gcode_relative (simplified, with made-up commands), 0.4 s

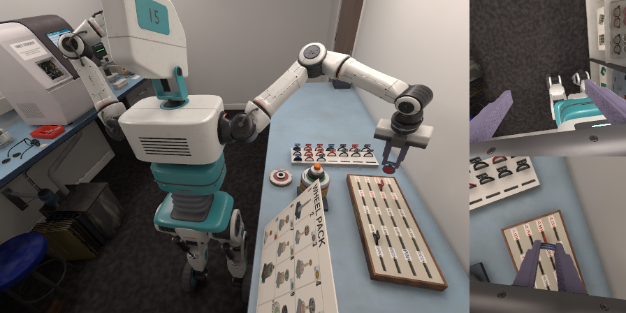R 79 -736 169, 19 -16 -97, -47 -88 5, 25. L 335 163 433, 0 0 -100, 0 -100 0, 128. Base. Camera -566 -377 700, 75 22 -62, 20 -97 -11

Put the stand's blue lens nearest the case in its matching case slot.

T1 G91 G1 X-94.5 Y6.3 Z-1.1 A-1.6 B1.8 C-19.3 S0.0
